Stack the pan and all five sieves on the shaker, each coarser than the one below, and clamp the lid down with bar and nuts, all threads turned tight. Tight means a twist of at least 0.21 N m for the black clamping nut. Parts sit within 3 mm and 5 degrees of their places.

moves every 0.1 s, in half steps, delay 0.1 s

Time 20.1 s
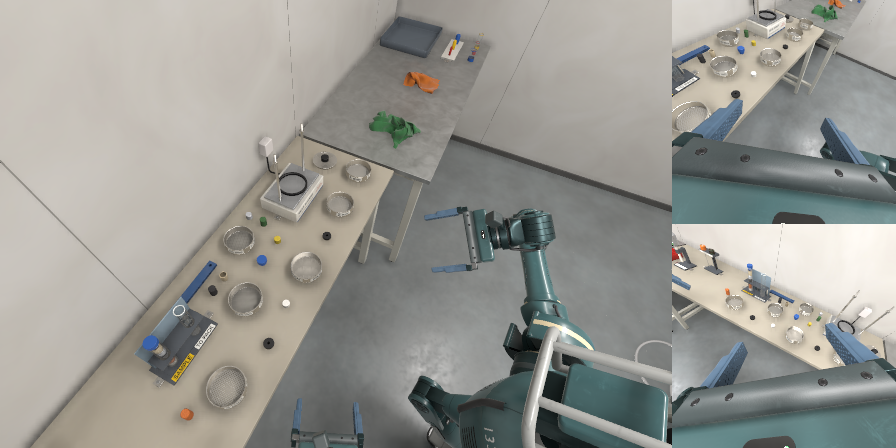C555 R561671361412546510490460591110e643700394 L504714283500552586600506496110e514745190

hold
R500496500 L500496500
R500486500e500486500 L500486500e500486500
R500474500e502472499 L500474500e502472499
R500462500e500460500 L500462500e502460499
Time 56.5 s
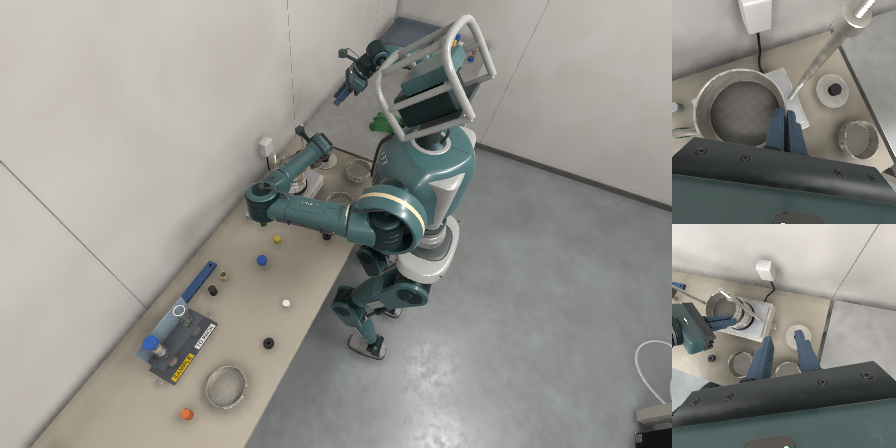C555 R507693526443582500500500600031e606672550 L478732486472582550586499550004e461678392

L496518502
L502518499
L502514499
L500508500
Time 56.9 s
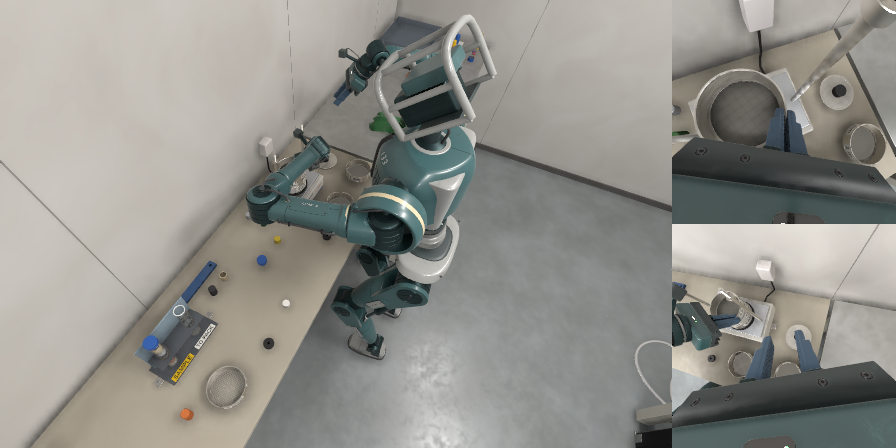C555 R507693526442582500500500600031e606672550 L477736487471582550586500550004e462680393

hold
hold
L500500500
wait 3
L500500500500500500518
hold
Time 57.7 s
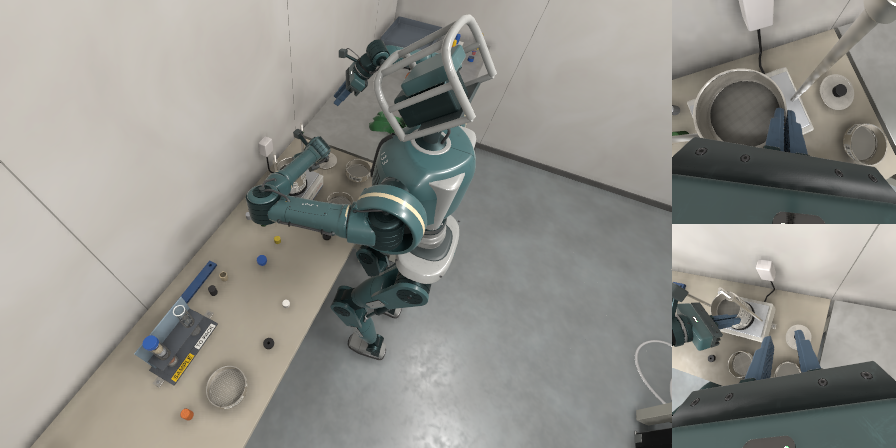C555 R507693526442582500500500600031e606672550 L477736487471582550586500550004e462681393

hold
hold
hold
hold
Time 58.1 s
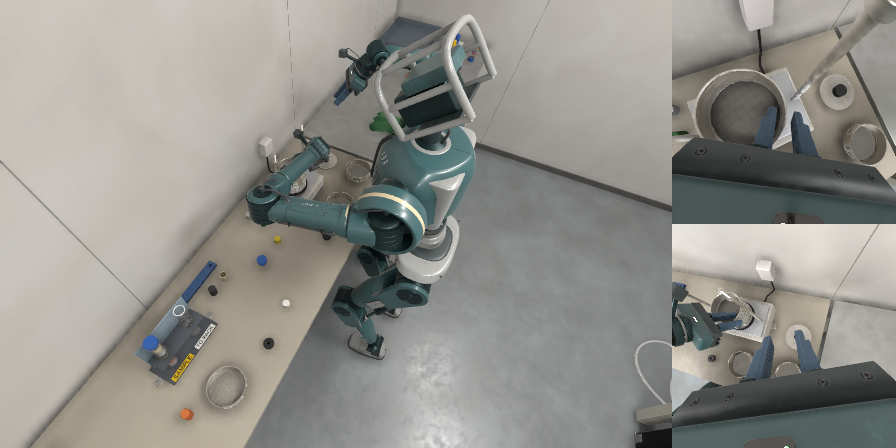C555 R507693526442582500500500600031e606672550 L477736487471582550586500550022e462681393

R496506500500504500500 L502492495
R483522502500510500500 L508474482
R470542503499518498500 L513460468500500500508
R461558503499528498500 L510456456
R462566500499534498500 L502466444498498501500
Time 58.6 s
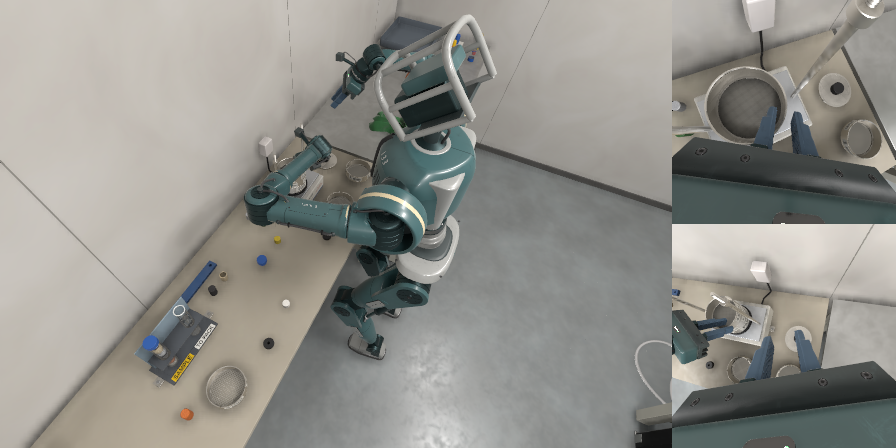C555 R504698527443582504507500600031e602674551 L479731483471582550586500550025e461678390

R469568496497536499500 L488486431498496501500
R477566494497536499500 L475506420500494500500e492496421
R486562491499534498500 L465520410500492500500e495504401
R493560488499534498500 L462524403500492500500e502508390
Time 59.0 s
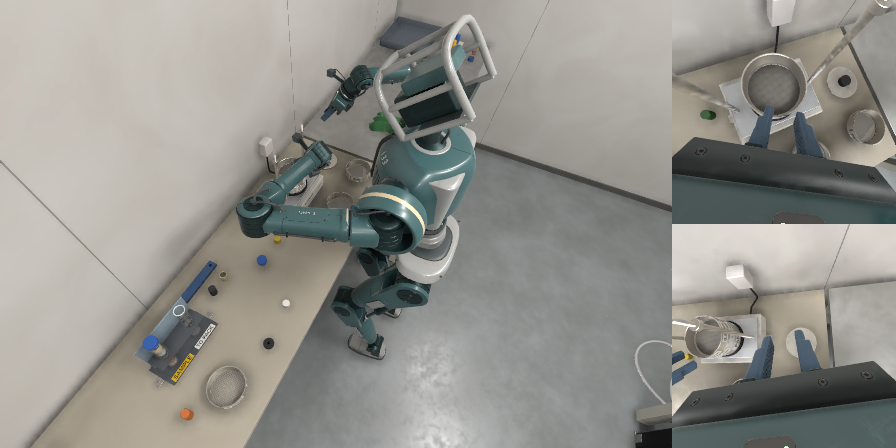C555 R497712527447583517532501595031e591681552 L477728469470582549585500552030e458675377

R500560484499536498500 L460528399500492500500e512508387
R508558482499536498500 L459530397500492500500e523508386
R516556480499536498500 L460528399499492498500e532504385
R523554479499536498500 L460528399497492499500e540502388
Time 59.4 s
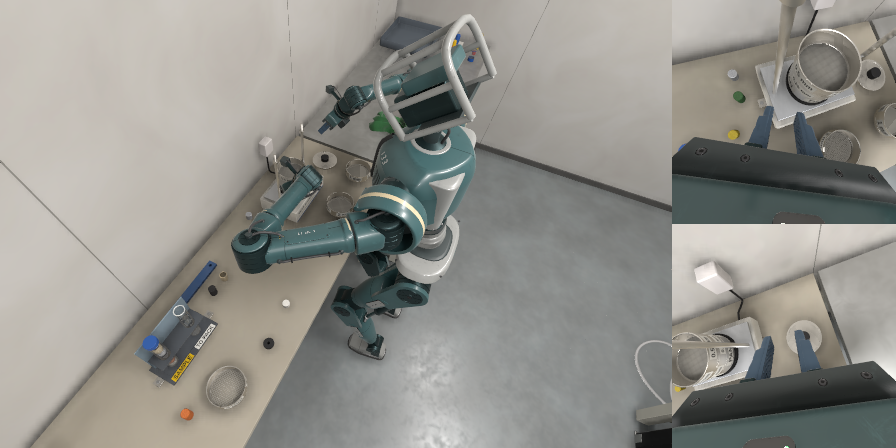C555 R496724524453584528553501585031e582688552 L470733451467581548582500557030e461677353

R528552476497536499500 L460526399498492501500e550500394
R533552473497536499500 L460528399500492500500e560500395
R537550471499536498500 L461528401500492500500e566500403
R542550468498536496500e471534484 L461526398498492501500e571494412
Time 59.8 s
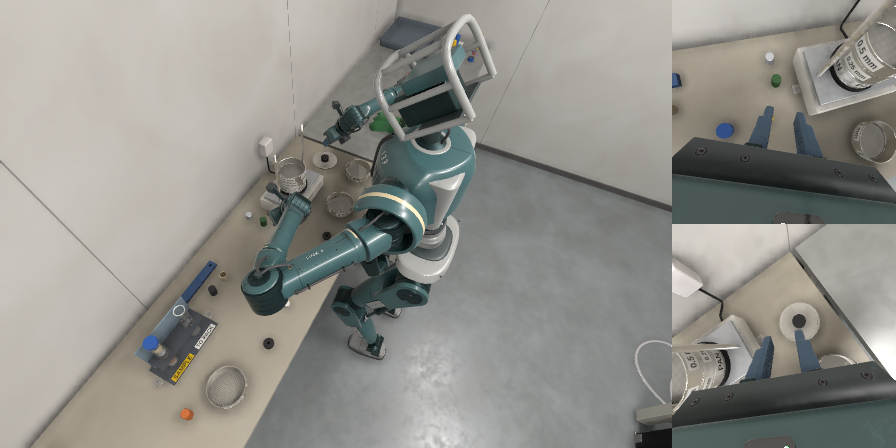C555 R502737518464584540576502565031e576696549 L460739426464582545578500562030e472677329

R546548467498534496500e473524487 L463524397498490501500
R550546466498534496500e469514489 L465524396500488500500
R553544467499534498500e469508489 L468524393500486500500
R547540470499532498500e470506491 L472522393500484500500
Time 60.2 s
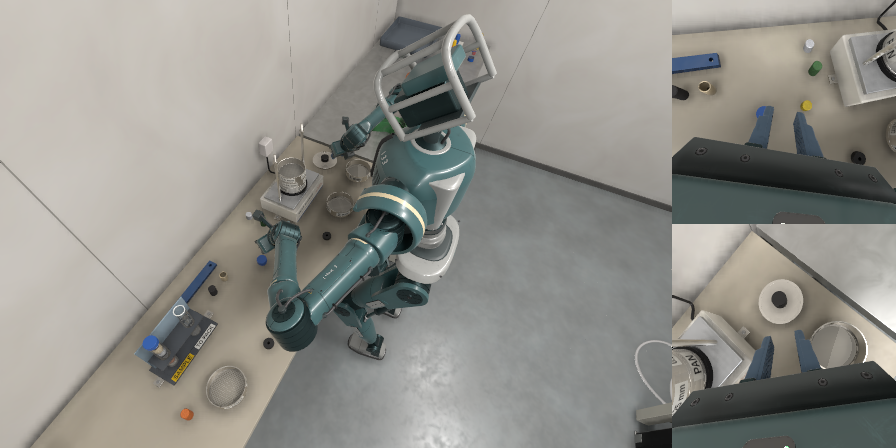C555 R512747511477585547590500544031e569702546 L452745404461582542574500568030e488676311

R537530476497524499500e476502493 L476518392500482500500
R526520484499516498500e482500496 L477518390497480499500
R511510492499508498500e490500498 L481516388497478499500
R504502498 L485514388500476500500
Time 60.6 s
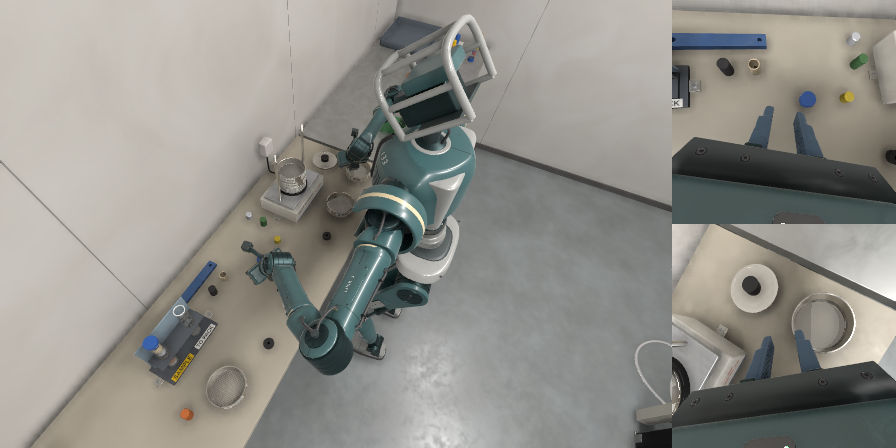C555 R520754506486585550596500527031e564702544 L447749381456582537564500577030e505674301

R500500500 L489514386500474500500
L493510386500472500500
L497508384498470501500
L500508385498468501500
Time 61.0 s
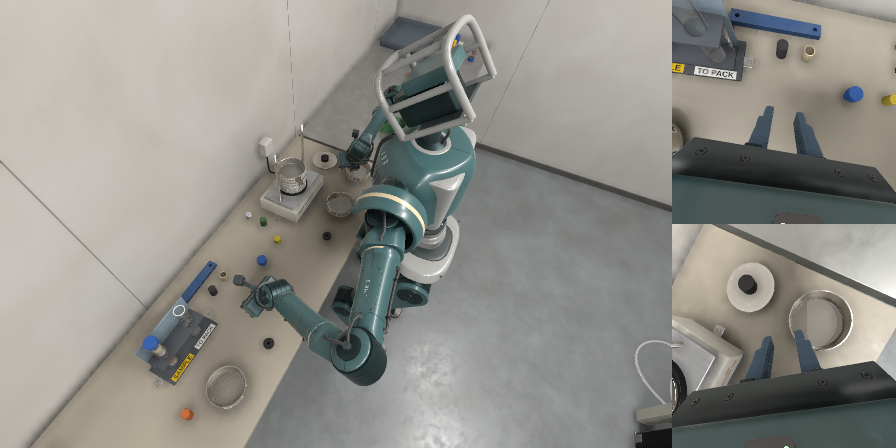C555 R520754506487586550597500526031e564702544 L444752356450582528549499587030e520670296

L502506385500468500500e554488494
L505504386500468500500e554492496
L505504386500466500500
L505504400499470498500
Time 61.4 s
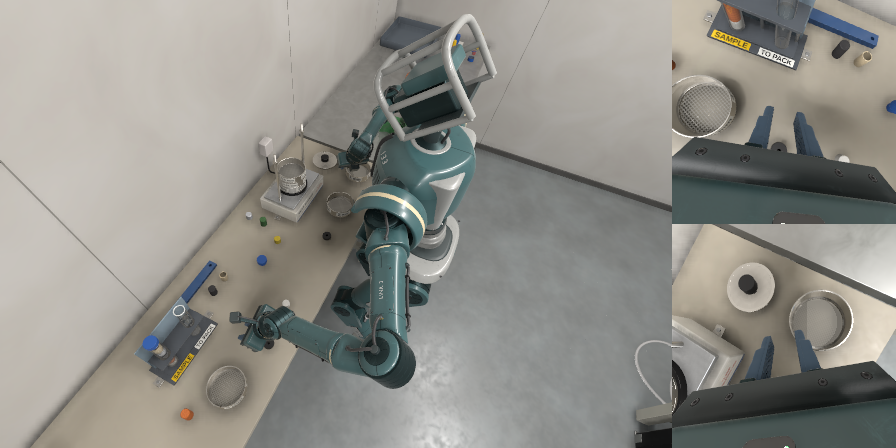C555 R520754506487586550597500526031e564703544 L445753335445582517530500595030e532667294

L503502421497476499500
L503502451498486501500
L503500476
L501500493500498500500
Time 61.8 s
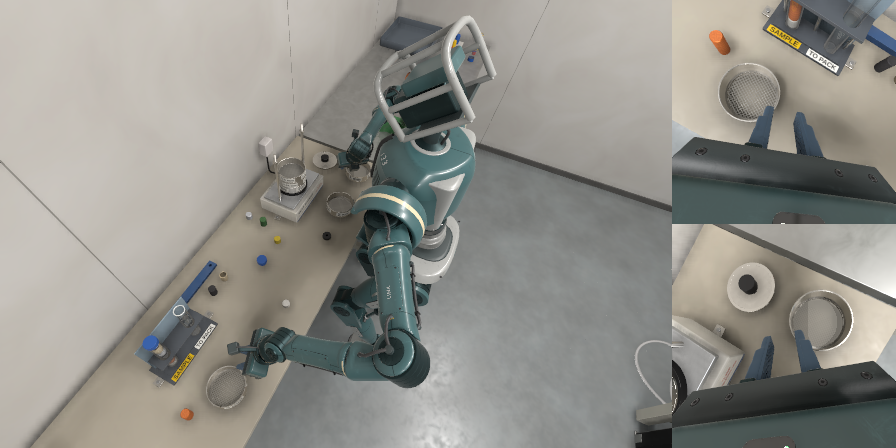C555 R520754506487586550597500526031e564703544 L446754315443582506510500600030e537666294

hold
hold
hold
R506518508e507488505
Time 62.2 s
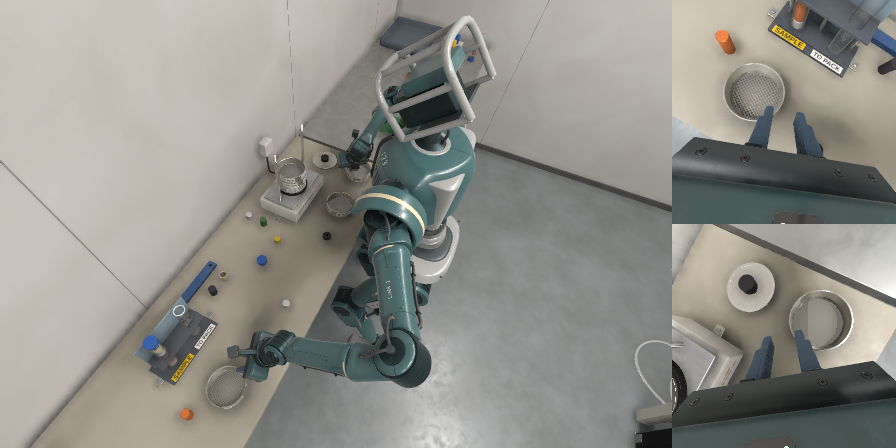C555 R520754506487586550597500526031e564703544 L446754314443582505509500600030e537666294

R511540517e515484510
R507552526e521490509
R502554529e522500507
R497546524
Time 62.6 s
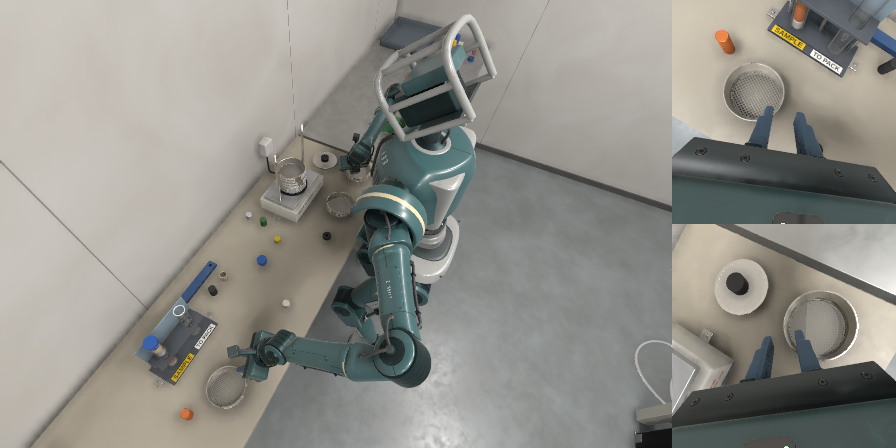C555 R522763510487586550597500526031e566701545 L446754314443582505509500600030e537666294

R496534518
R497518511
hold
R500500500
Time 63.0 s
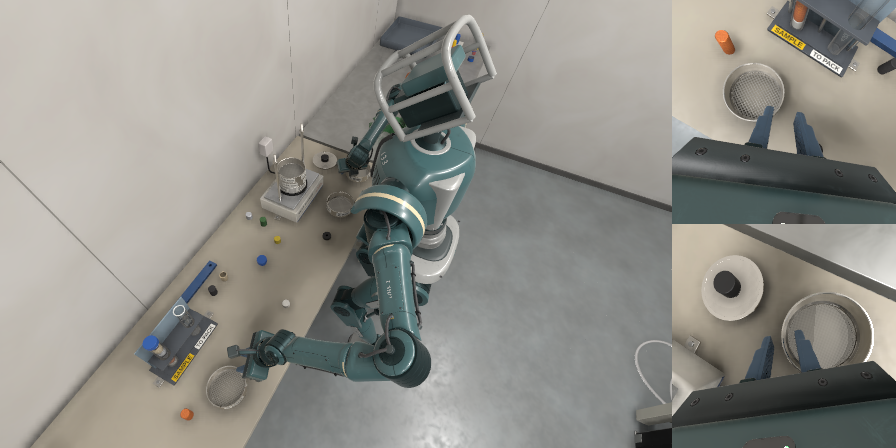C555 R521769513487586550597500526031e569702546 L446754314443582505509500600030e537666294

R500500500500500500470
hold
hold
hold
hold
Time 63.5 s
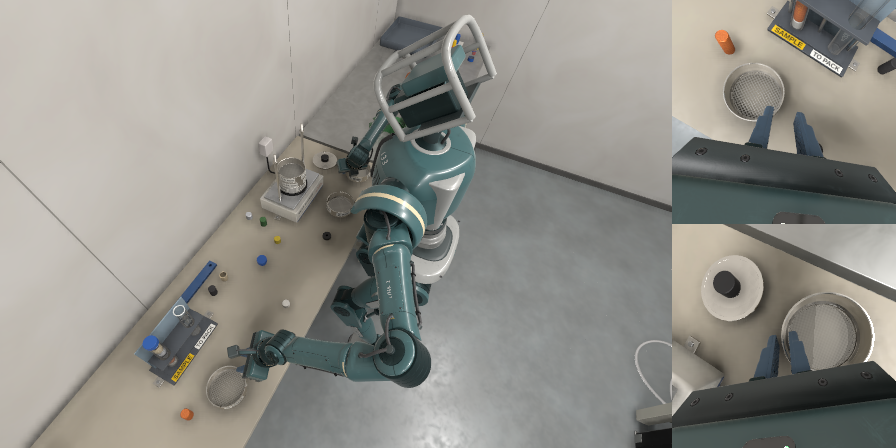C555 R521769513487586550597500526011e569702546 L446754314443582505509500600030e537666294

hold
R500494500
R500472500
R497446499
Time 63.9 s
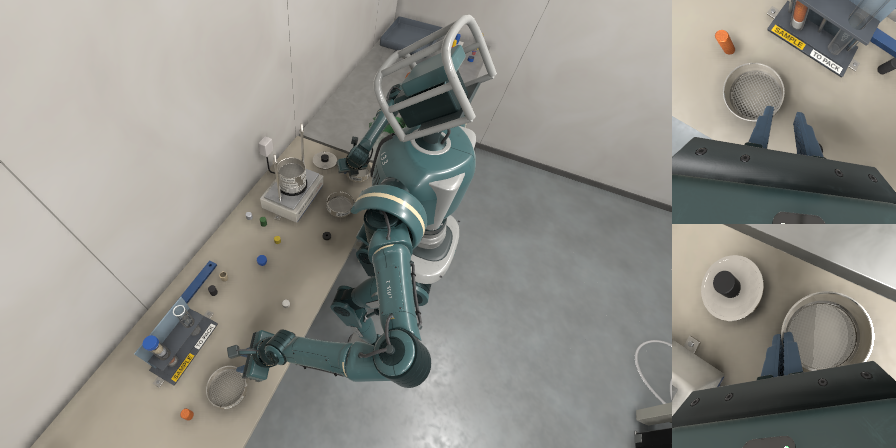C555 R521769513487586550597500526004e569702546 L446754314443582505509500600030e537666294

R491426491500496500500
R482418483500488500500
R466422466502480499500e449466498
R449432450502472499500e418448492
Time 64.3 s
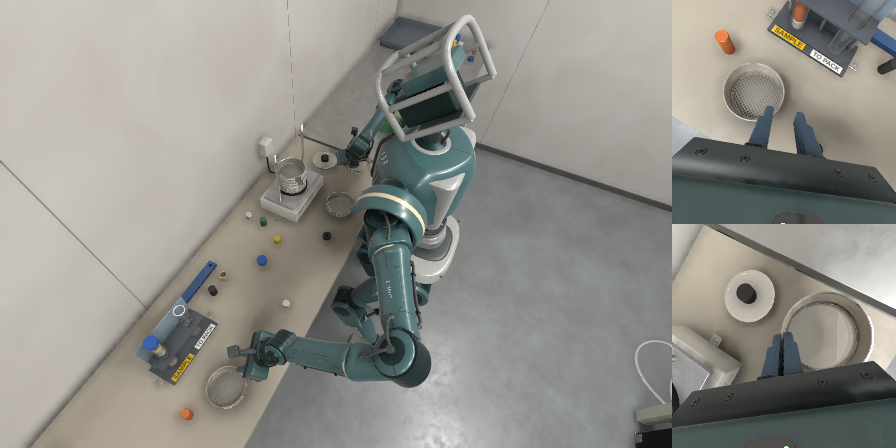C555 R519755512484586549596501530003e568697547 L446754314443582505509500600030e537666294

R438438440502466499500e403428484
R436440435500464500500e414434478
R433440434500462500500e426448472
R431440435500462500500e436460469
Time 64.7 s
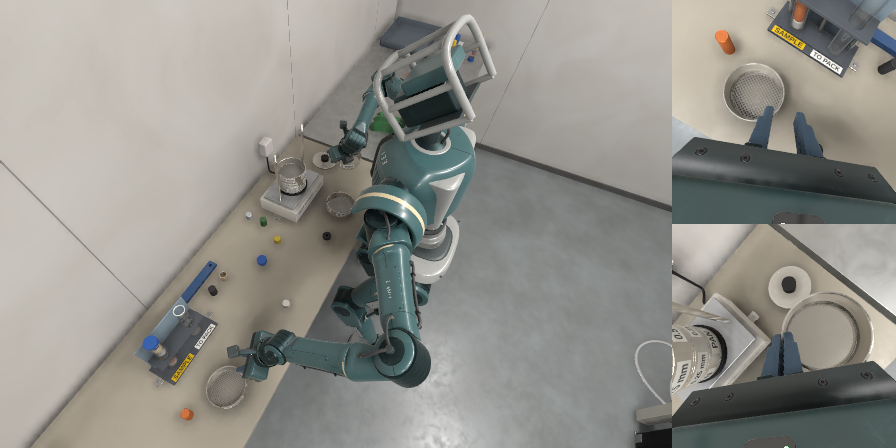C555 R507740499473586544586500551003e549684544 L446754314443582505509500600030e537666294

R430440433500462500500e441464466
R432438432500462500500e446466463
R437442434500462500500e454464465 Le504506500
R441448436500462500500
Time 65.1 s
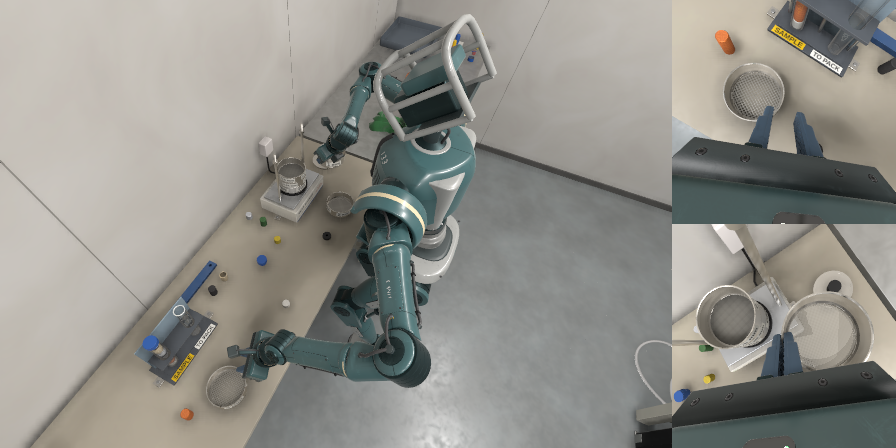C555 R492727485463586535568500573003e536676536 L446754314443582505509500600030e537665294

R447452440501462502500
R454456443501462502500
R464468449500462500500
R471474454500462500500
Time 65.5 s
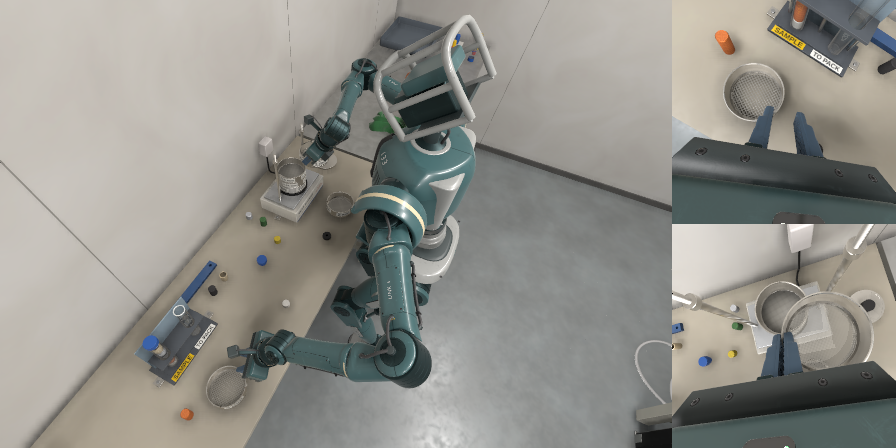C555 R480717472454586523545500589003e529670530 L446754314443582505509500600030e537666294

R481486460500462500500
R493494465500462500500
R505506472500462500500e508520511
R516518480501464502500e514526518
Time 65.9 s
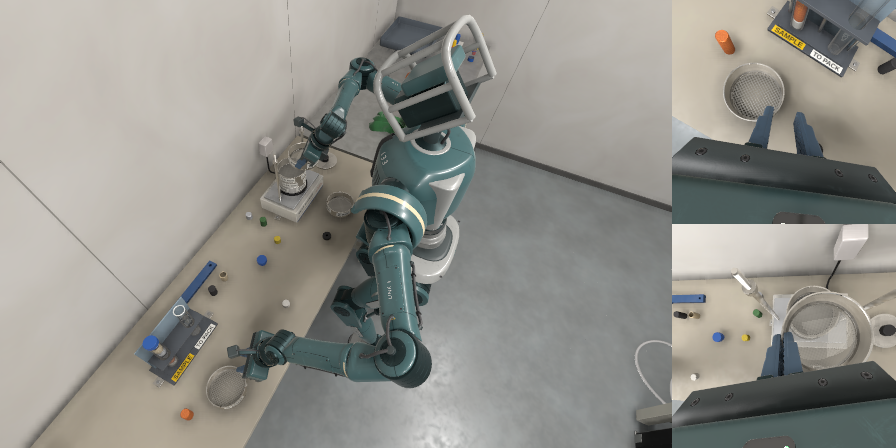C555 R476714463450586509518500598003e528669529 L446754314443582505509500600030e537666294

R530532488499464503500e528524526
R540540494500466500500
R539538502500472500500
R531530504500480500500
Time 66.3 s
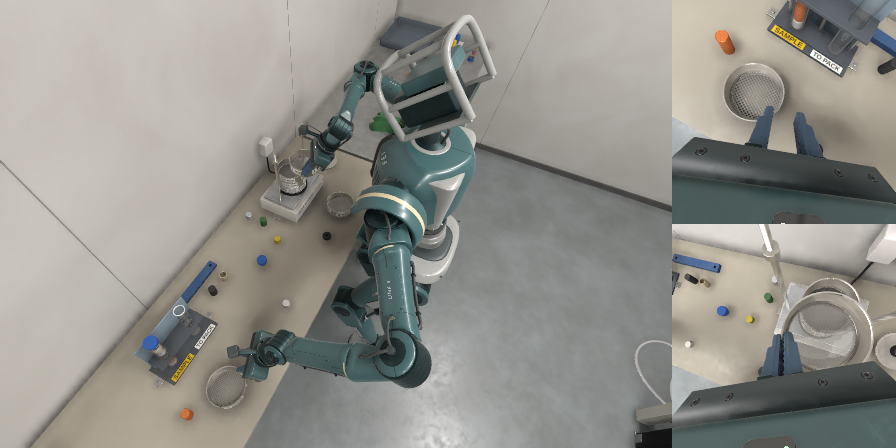C555 R480719460448585497494500600003e533674534 L446754314443582505509500600030e537666294

R519516501
R507506501
R500500500502500499500
hold
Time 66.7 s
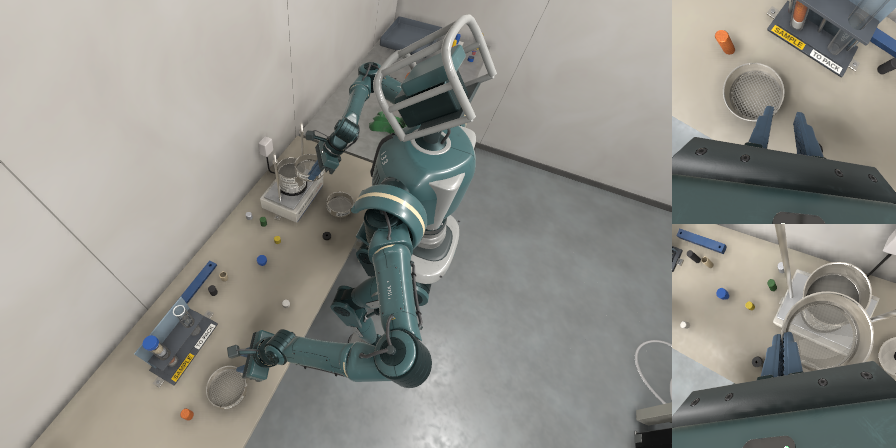C555 R486724460449585491482500598003e537677537 L446754314443582505509500600030e537666294

hold
R476498510
R451500524
R431500532
